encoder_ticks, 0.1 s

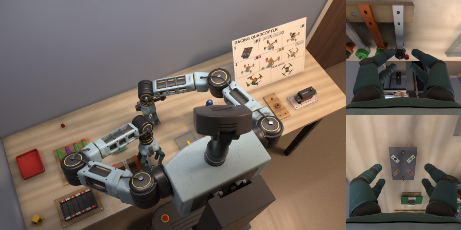R joints 83 0 -102 66 -92 76 68, 484 51 83, 0 0 -100, -100 1 0, 85, tips 19 -51 131, 19 50 131, -19 51 131, -19 -50 131. L joints 68 46 -95 122 -91 86 -15, 267 127 78, -39 0 -92, -1 -100 0, 31, tips 19 24 131, 19 -23 131, -19 -24 131, -19 24 131. Torso joints 733. Base. Camera -225 320 1477, 42 -24 -88, -44 -90 3
2989,2049,884,2801,1001,2912,2821,85,19,-51,131,19,50,131,-19,51,131,-19,-50,131,2827,2571,967,3434,1007,3028,1880,31,19,24,131,19,-23,131,-19,-24,131,-19,24,131,733,0,0,2048

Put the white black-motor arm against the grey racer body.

2989,2049,884,2801,1001,2912,2821,85,19,-51,131,19,51,131,-19,50,131,-19,-51,131,2812,2580,955,3414,989,3014,1853,31,19,24,131,19,-24,131,-19,-24,131,-19,24,131,733,0,0,2048
